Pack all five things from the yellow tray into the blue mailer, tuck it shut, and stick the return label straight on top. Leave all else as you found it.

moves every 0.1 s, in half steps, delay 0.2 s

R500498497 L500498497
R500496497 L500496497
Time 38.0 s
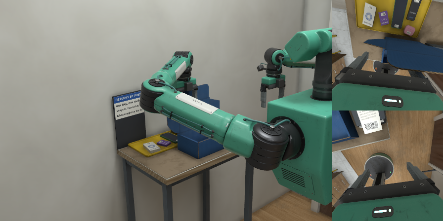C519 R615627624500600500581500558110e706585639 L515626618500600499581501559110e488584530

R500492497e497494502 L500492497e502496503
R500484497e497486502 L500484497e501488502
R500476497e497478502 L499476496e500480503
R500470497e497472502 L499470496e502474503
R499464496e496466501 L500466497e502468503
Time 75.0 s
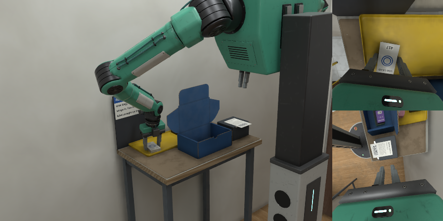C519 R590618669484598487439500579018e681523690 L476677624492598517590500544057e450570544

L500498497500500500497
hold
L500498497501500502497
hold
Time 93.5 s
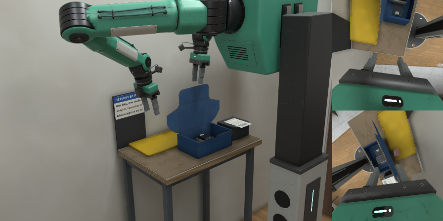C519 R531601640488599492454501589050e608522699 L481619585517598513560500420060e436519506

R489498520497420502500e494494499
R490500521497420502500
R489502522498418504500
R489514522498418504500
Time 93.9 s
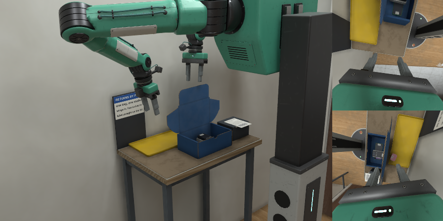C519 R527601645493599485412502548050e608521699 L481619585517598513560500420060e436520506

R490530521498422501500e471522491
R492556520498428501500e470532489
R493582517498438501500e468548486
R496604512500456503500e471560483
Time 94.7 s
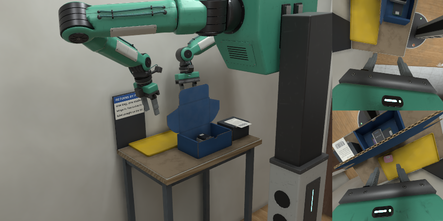C519 R523630652508598482408500462050e599536695 L481619585517598513560500420060e436519506

R503608498501500502500e482566471
R502580499e488548476
R504552499e494530485
R503524500
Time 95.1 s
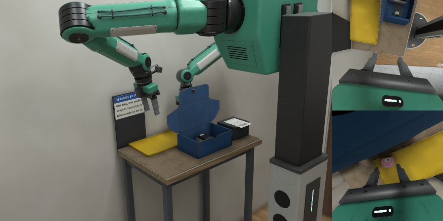C519 R523654652508598482408500460050e595551689 L481619585517598513560500420060e436519506

R502508499
hold
hold
hold
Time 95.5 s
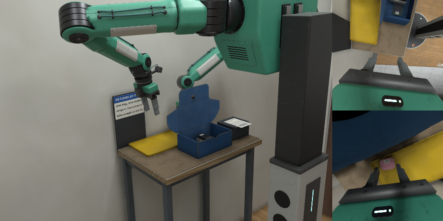C519 R523660652508598482408500460050e594556686 L481619585517598513560500420060e436519506

R504514499500500500517
R504532499
R503552498
R502560499
R503552498
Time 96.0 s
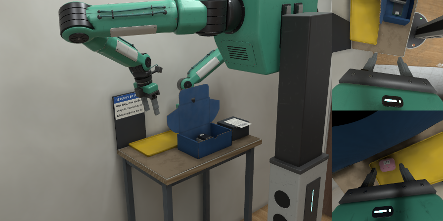C519 R523664652508598482408500460067e593558685 L481619585517598513560500420060e436519506

R502536499
R503518500
hold
hold
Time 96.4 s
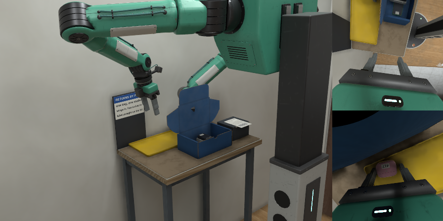C519 R523675652508598482408500460067e592566680 L481619585517598513560500420060e436519506

R503498498501502502496
hold
R503498500500500500496
R503498500
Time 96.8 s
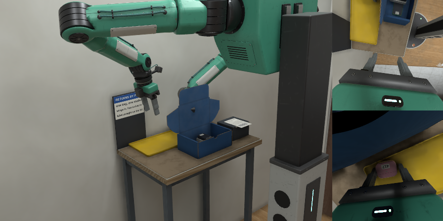C519 R523675652507598482408500461063e592566680 L481619585517598513560500420060e436519506

R502498499500500500496
hold
R502498499500500500496
hold
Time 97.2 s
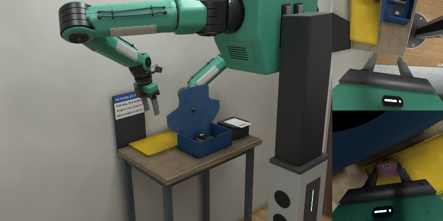C519 R523675652508598482408500461056e592566680 L481619585517598513560500420060e436519506

R504494499500500500496
R504476499e500482510
R503450500e502466520
R501416502e509448530
R503390500e512438535
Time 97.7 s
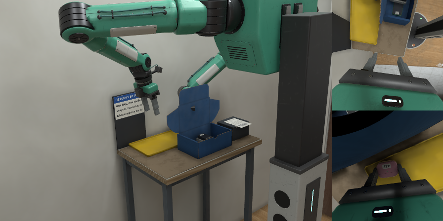C519 R523672652508598483408500461055e592565681 L481619585517598513560500420060e436519506

R503374500e516426537
R503370500e517424535
R503368500e516424530
R503368500e514428524
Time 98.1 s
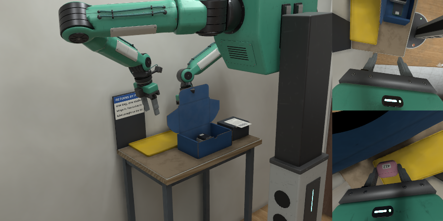C519 R523648652507598483408500461055e595551689 L481619585517598513560500420060e436519506

R503366500e514428520
R503370498500502500500e514426517
R505384487500514500500e514438512
R508402473499528498500e517450510
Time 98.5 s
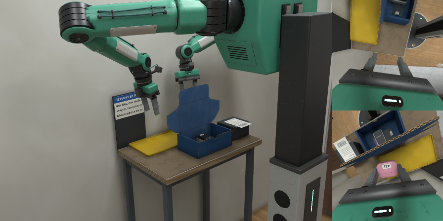C519 R523619652507598483408500461055e599534695 L481619585517598513560500420060e436519506

R514430454499550498500e515466507
R517458437500568500500e507478503 Le498504504
R518482429500576500500e500492500
R519494426499580498500e494498499
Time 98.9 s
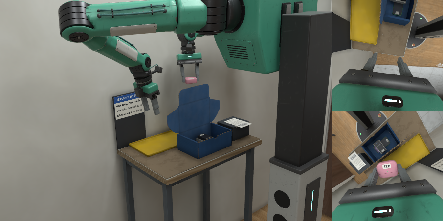C519 R524601644502598481401500489055e602522697 L481619585517598513560500420060e436519506

R518500424499584498500e484504494
R519506426500582500500e478508493
R517522434500572500500
R515548445499560498500
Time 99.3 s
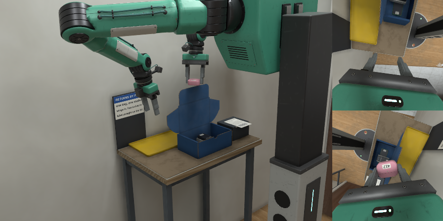C519 R528600628491598483412500547055e601521697 L481619585517598513560500420060e436520506

R511580463499542498500
R508606480500524500500
R506622491498512501500e495584482
R505626497e496576481
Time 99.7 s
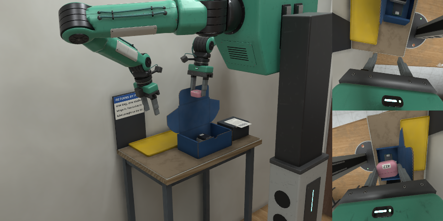C519 R530614618486598488436501577055e595530694 L481619585517598513560500420060e436520506

R503624498
R503614498
R503584500
R503554500
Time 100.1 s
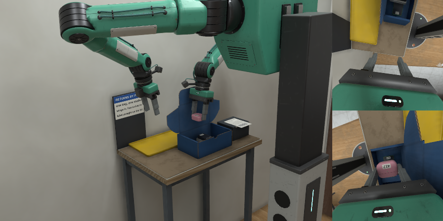C519 R530641617485598487439501579055e593548689 L481619586517598513560500420060e436520506

R503524500
R504508499
hold
hold
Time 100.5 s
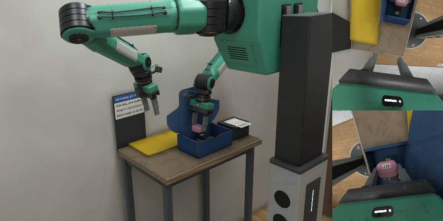C519 R530652618485598488439501579055e594557686 L481619585517598513560500420060e436520506

hold
R503516500
R503538500
R503562500e495532482
R501574502e493538476
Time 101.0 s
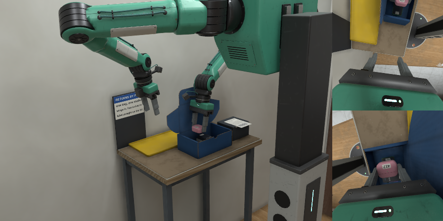C519 R530653618485598488439501579055e594557686 L481619585517598513560500420060e436520506

R503570500e496540476
R503552498e499532481
R503534498
R503520500
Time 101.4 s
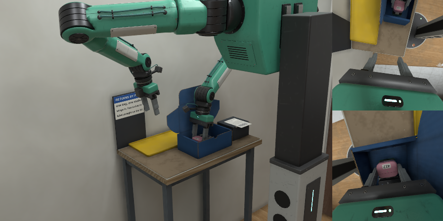C519 R530668618485598488439501579055e593565681 L481619585517598513560500420060e436520506

R503508500
hold
hold
hold
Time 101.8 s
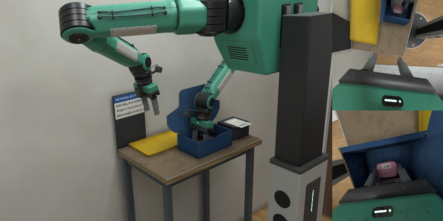C519 R530673618485598488439500579055e593569679 L481619585517598513560500420060e436520506

R503500500500500500510 L504498499500500500460
R503500500500500500509 L504498499500500500460
L502498499500500500464
L502498499
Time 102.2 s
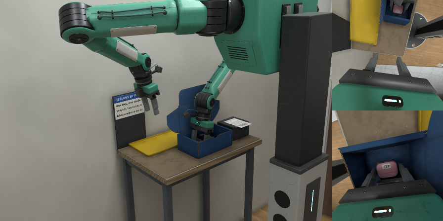C519 R530674618485598488439500579065e593569679 L481619585517598513560500420044e436520506

hold
hold
R503486500
R503466500
R503440500
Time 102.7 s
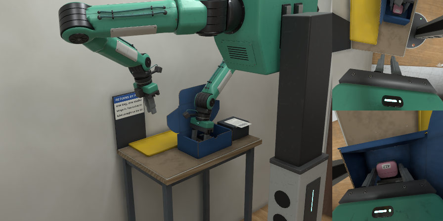C519 R530674618485598488439500579064e593569679 L481619585517598513561500420018e436520506

R502410499e498446528
R502388499e496432532
R503378500e499426533
R503376500e502426530
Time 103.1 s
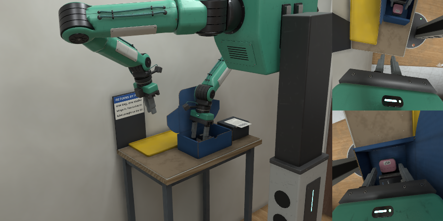C519 R530661618485598488439500579064e594562684 L481619585517598513560500420018e436520506

R503376500e500422527
R506378505500500500500
R511376512
R518384526
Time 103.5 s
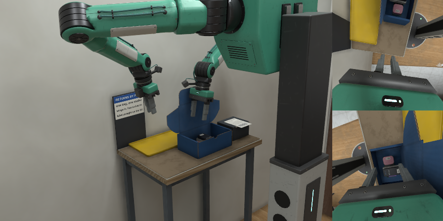C519 R530635618485598488439500579064e594546690 L481619585517598513560500420018e436520506

R529392545
R543412565e582430533
R554436584498500501500e607442530
R560466597e622464524 L510498510
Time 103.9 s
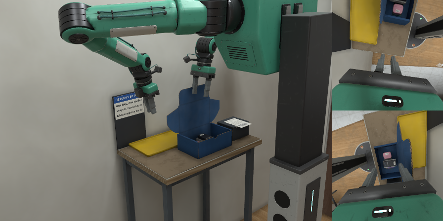C519 R533609624485598488439500579064e602529696 L481619585517598513560500420018e436520506

R564492602e624482516 L521500527e495518535
R564520602e618496508 L536504551e491526567
R559548595e599514499 L551508577
R547572574500500500500e571530497 L558512594
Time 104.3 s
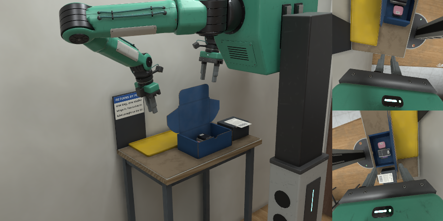C519 R546600643484598487439500579064e627520702 L483619588517598513560500420018e435521509

R534590552e537538496 L562518598
R519584528 L551520579
R509560509 L533520548
R503534498501500502500 L518516522
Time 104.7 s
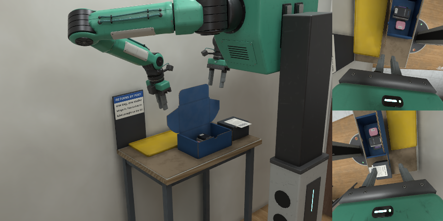C519 R556615660484598487439501579064e643525701 L494622607517598512560500420018e434526534

R501514494 L508508504
hold
R500500497
hold
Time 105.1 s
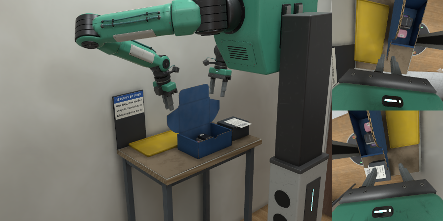C519 R557624662483598487439500579064e644530701 L499626614517598512560500420018e436529544

hold
hold
hold
hold
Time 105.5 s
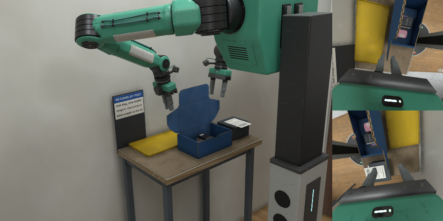C519 R557625662483598487439500579064e643530701 L499626614517598512560500420018e436529544

R501498494 L499498496
hold
hold
hold
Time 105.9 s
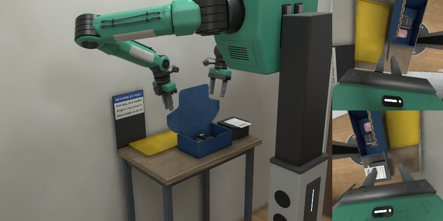C519 R557625661483598487439500579064e643530701 L499626614517598513560500420018e436529544

R499512496500500500460 L499510496
R495526493500498500460 L498524494
R493536490500498500462 L500534497
R490540490 L507536503
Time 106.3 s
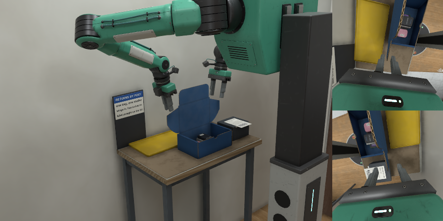C519 R556627661484598487439500579045e643531701 L498627614517598513561500420018e436530544

R493536490 L510532503
R495528493 L510524503
R499514496 L506512501
hold
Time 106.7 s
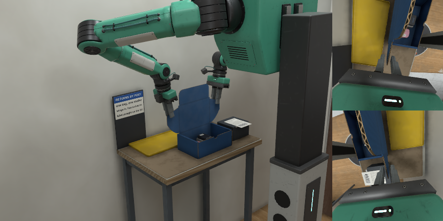C519 R554635659484598487438500579018e638536700 L499635614517598512560500420018e437535546

hold
hold
hold
hold
R502500499
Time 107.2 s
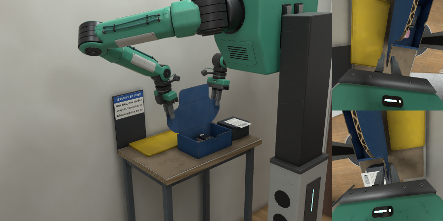C519 R554636659484598487438500579018e638538700 L500636614517598513560500420018e437536547

R500500500 L500500500
hold
R502498499 L502498499
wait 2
R502498499500500500494 L503498498500500500494
hold
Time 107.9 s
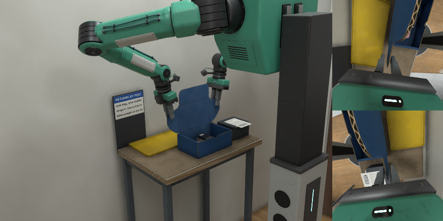C519 R554636660484598487438500579018e638538700 L499636615517598513560500420018e437536547

R502500499500500500496 L500500497500500500496
hold
R500498497500500500497 L502498499500500500497
R500498497 L502498499
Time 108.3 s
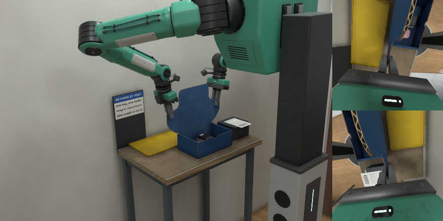C519 R554636660484598487438500579007e638538700 L499636615517598512560500420007e437536547

hold
hold
R502498496500502500497 L503498498500498500497
R504498495500508500500 L505498497500494500500
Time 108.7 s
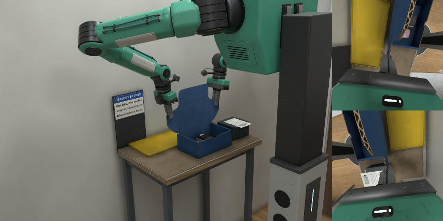C519 R554636660484598487438500579002e638538700 L499636615517598512560499420002e437536547

R504498492500516500500e500500500 L505498494501484502500
R506498488500526500504 L509498491503474500504
R509498484500538500500 L512498489503462500500
R511498480500548500500 L517498486503452500500e502520489
